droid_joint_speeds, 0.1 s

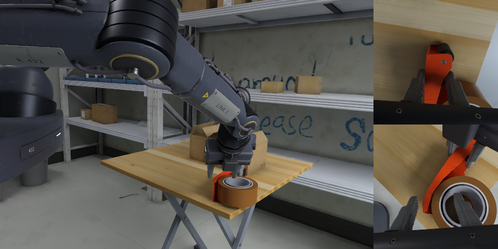R joints 9 88 42 59 -38 41 -65, 593 93 643, 2 61 -79, 100 -3 0, 55. L joints 9 81 19 44 -45 62 -115, 652 185 617, -1 0 -100, 73 -68 0, 31. Torso joints 410. Camera 426 -624 905, 9 98 -18, 100 -9 3

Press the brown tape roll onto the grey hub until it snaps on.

[-0.44, -0.23, -0.33, -0.25, -0.03, 0.27, 0.58, 0.28, 0.00, 0.00, 0.00, 0.00, 0.00, 0.00, 0.00, 1.00, -0.001]
